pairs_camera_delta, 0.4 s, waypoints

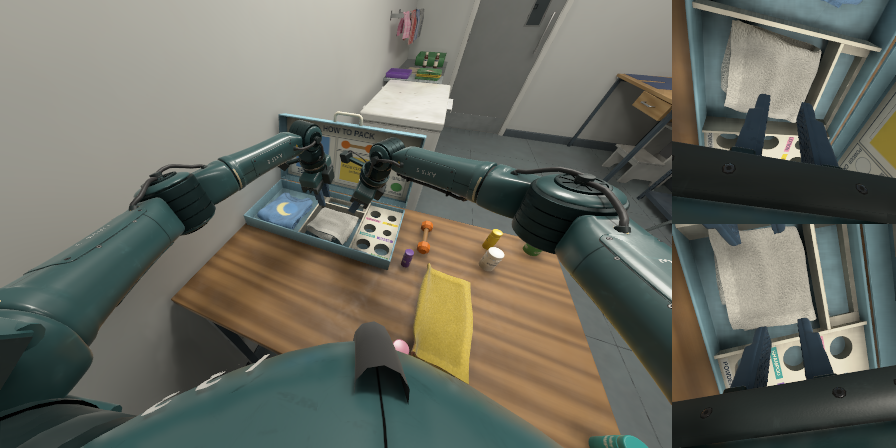R 56 -58 664, -27 44 86, 37 -77 52, 27. L -36 -80 686, 17 60 78, 36 -78 52, 27. Base. Head 8 45. Camera 555, 0 -71 -71

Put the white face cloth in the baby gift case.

R: position x=-4 y=+3 z=-21 rotation rx=-2.1 ry=-0.7 rz=+0.7 grip=+3 | L: position x=-3 y=+2 z=-22 rotation rx=-2.0 ry=-0.2 rz=+0.6 grip=+3 | base forward=+0 left=+0 turn_left=+0.0 | head pan=+0.1 tilt=+0.0
